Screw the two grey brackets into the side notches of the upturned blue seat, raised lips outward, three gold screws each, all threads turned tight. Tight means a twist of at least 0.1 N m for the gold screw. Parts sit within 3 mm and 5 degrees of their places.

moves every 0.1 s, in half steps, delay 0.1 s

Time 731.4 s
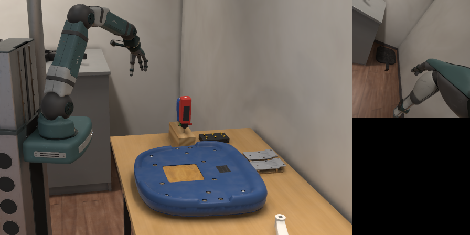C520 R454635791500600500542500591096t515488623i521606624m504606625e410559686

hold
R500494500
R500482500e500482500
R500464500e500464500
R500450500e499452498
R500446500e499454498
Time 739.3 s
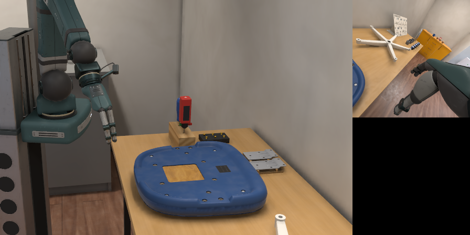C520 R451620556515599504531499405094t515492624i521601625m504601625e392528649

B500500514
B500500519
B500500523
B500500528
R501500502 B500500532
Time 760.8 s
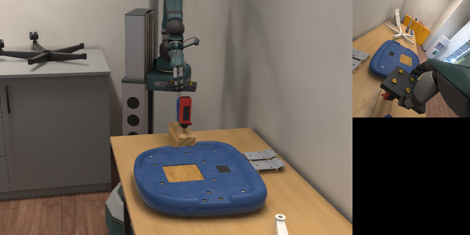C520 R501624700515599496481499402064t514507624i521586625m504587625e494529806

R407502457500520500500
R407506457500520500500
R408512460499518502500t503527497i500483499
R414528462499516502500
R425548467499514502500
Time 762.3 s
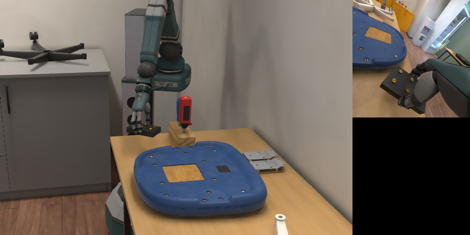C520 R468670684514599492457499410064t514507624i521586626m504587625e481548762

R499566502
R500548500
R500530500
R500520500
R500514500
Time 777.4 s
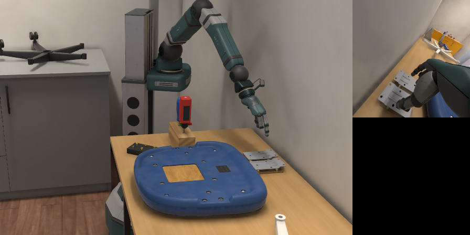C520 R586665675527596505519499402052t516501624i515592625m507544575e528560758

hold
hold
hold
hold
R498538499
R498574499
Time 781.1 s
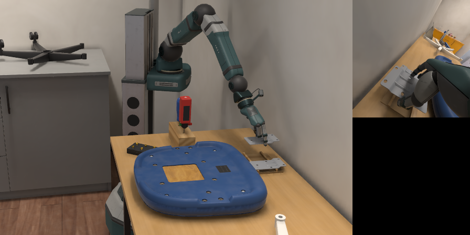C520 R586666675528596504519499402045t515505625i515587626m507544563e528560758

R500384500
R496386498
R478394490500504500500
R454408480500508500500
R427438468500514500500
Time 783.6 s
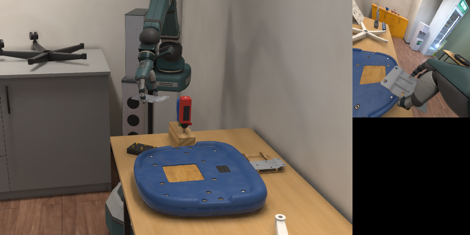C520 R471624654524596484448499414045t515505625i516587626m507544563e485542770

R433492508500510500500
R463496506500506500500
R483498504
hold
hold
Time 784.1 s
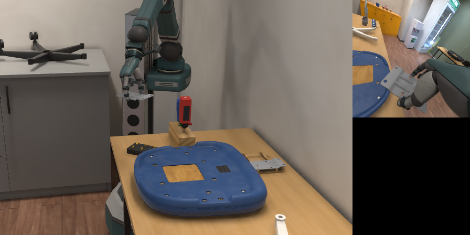C520 R461623656523596483444499417045t515505625i516587626m507544563e483542770

hold
R500498500 B494500506
B483500517
R497498501500500500500 B469499532
R497498501 B458498544
B448498553
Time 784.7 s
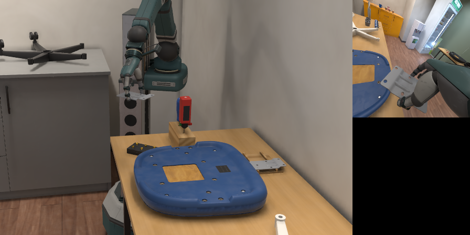C520 R462623656523596484448499415045t515505625i516587626m507544563e479542771

R503498499 B441497559
B435496566
B432496571
R502500501 B431496569
B434496567
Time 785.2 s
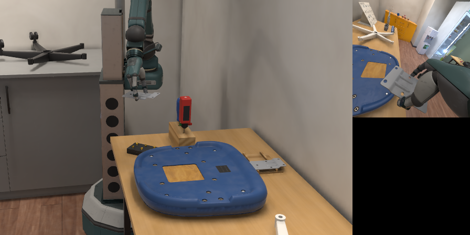C520 R468623658526596490470499405045t515505625i516587626m507544563e453542773

B438496564
Rt502513500i500488500m500501500 B445497556
R501500499 B453497546
B465498535
R503498500 B477499523
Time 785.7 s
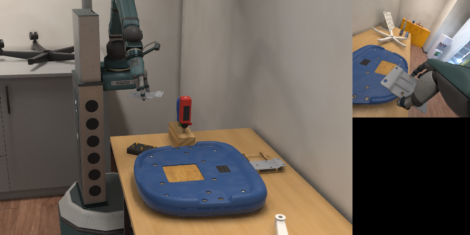C520 R472623660528596496490499400046t516506625i515587626m507545563e436542771

R501498502 B489499509
R498498501 B496499505
B495499508
R500498500 B490499516
B484499523
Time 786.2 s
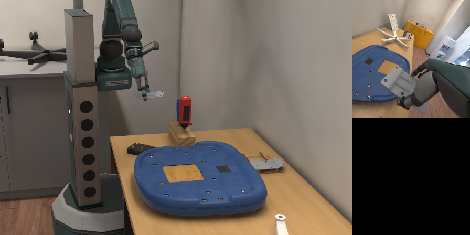C520 R473623661528596497494499400046t516506625i515587626m507545563e432542770

R500498500 B479499529
B474499534
B470498540
Rt499513500 B466498545
B462498551
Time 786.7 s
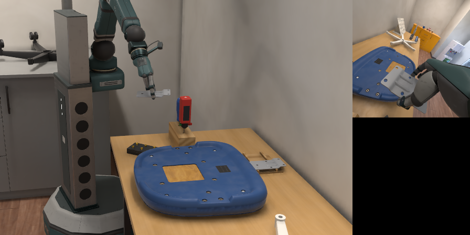C520 R480623665528596501507499400046t516506625i515587626m507545563e425542768

B459497556
R501498502 B455497563
B452497567
B448496571
B446496577
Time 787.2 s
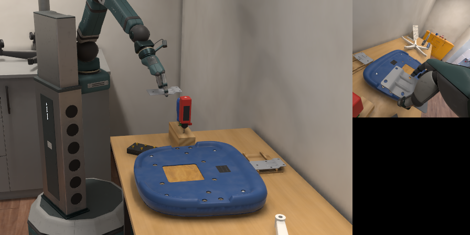C520 R489623673527596506526499404046t515506625i515588626m507545563e416542764

B444495579
B442495581
R502500502 B440495584
B439495584
B438495586
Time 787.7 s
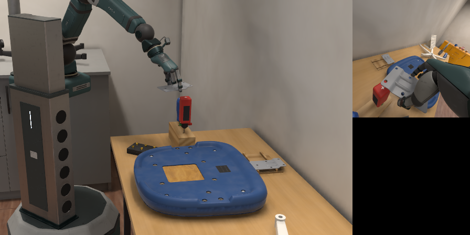C520 R500623690524596515556499417046t515506625i515588626m507545563e401542751

B437494587
R500498500500500500500 B437494588
B438494586
B439495583
B440495582
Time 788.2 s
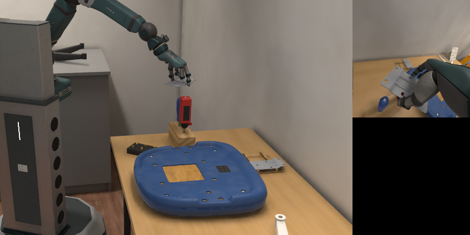C520 R505623710518596522580499439046t515506625i515588626m507545563e391542736

B441495581
B442495579
B445496575
B448496571
B450496567
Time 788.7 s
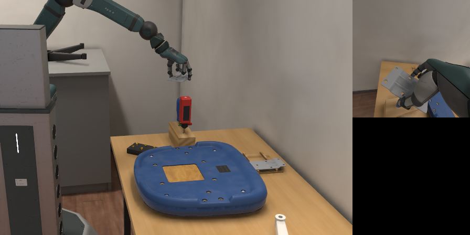C520 R504623728511596526594499466046t515506625i515588626m507545563e388542720

R500500500 B453497562
B457497556
B461498552
R500498503 B464498547
B468498540
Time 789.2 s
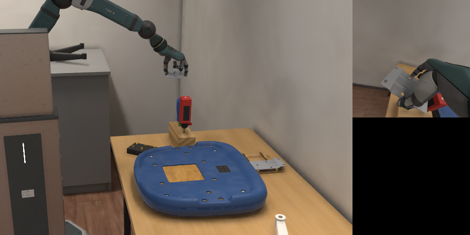C520 R500623741505596528599499488046t515506625i515588626m507545563e388542707

B472499535
B477499527
R500498500 B482499521
B487500517
R499498498 B491500511
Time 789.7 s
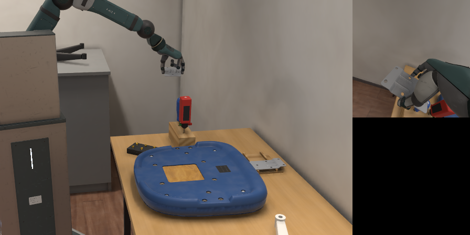C520 R497623747501596528600499500046t515506625i515588626m507545563e390542701

hold
R500498500 B496500502
B491500499
B481500496
B472500490
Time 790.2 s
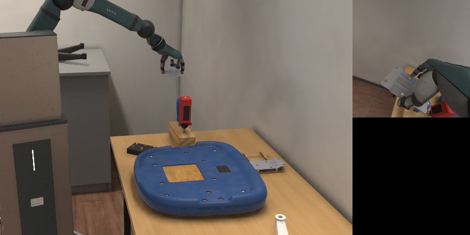C520 R497623747501596528600499501046t515506625i515588626m507545563e390542699

B464500485
B456501481
B449501478
R502498496 B442502476
B437502476
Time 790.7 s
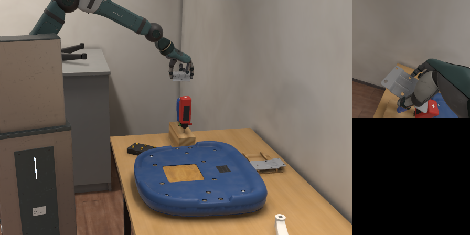C520 R509623720502596528600499497046t515506625i515588626m507545563e403542674

B433502476
B429503476
B427503475
B425503476
B425503478
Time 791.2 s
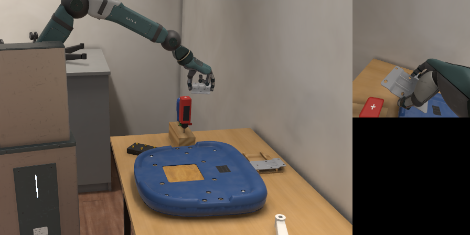C520 R527623679504596528599499489046t515506625i515588626m507545563e415542644

B426503478
B428502480
R499498501500500500500 B431502482
B435502482
R499500501 B441502483
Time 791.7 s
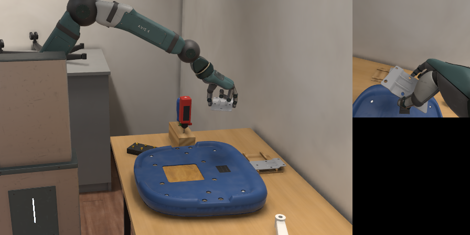C520 R543623626507596527598499481046t515506625i515588626m507545563e430542598

B446502486
B453501488
B460501491
B469501493
B477501494
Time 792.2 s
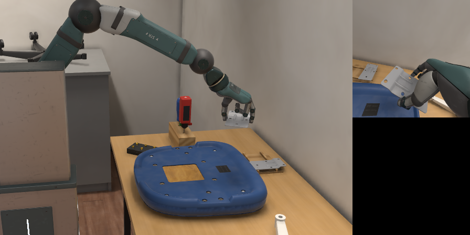C520 R551623594508596527597499476046t515506625i515588626m507545563e436542574

B486501497
hold
hold
hold
hold
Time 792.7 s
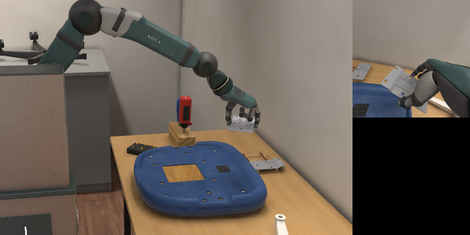C520 R552623589508596527597499475046t515506625i515588626m507545563e437542570

R500498497
hold
hold
R497500506 B500500500
R486514539500494500500
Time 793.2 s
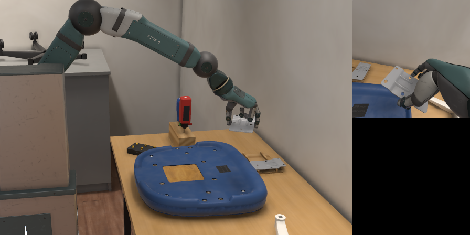C520 R552623588508596527597499475046t515506625i515588626m507545563e437542570

R474526577501488499500
R465534599503484500500
R462536602503484500500
R460536599503484500500
R460536599503484500500
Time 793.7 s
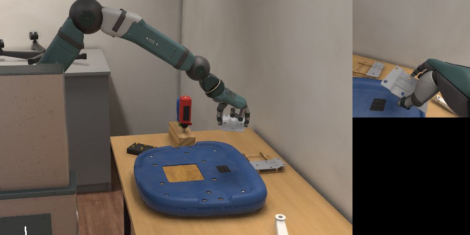C520 R545631608505596529599499486046t515506625i515588626m507545563e436542577

R457534599503484500500
R454536599503484500500t502512500
R452536598503484500500
R450536598501484501500
R448534597501484501500
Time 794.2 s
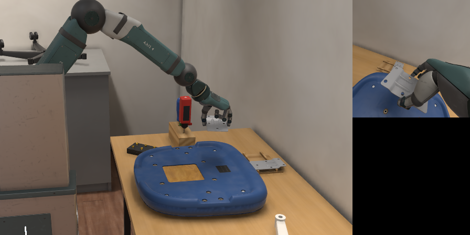C520 R534639631502595531600499499046t515506625i515588626m507545563e436543584

R445534594503484500500
R445534591503484500500
R446532584503484500500
R456526571501488501500
R465518552501490501500
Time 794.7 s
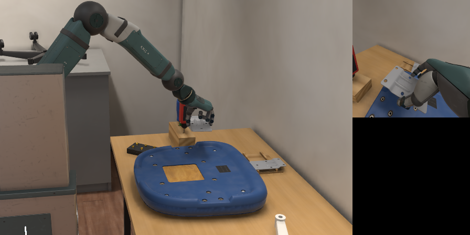C520 R520649655496594533599499515046t516506625i515588626m507545563e435547594

R480510530
hold
R497498503t500513500
hold
hold
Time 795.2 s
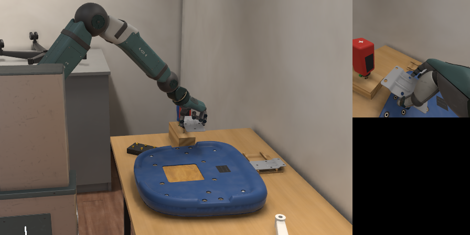C520 R517651660494594533598500518046t516506625i515588626m507545563e435547596

hold
R489536498500498500500
R477572495
R476586494499496499500
R479572494
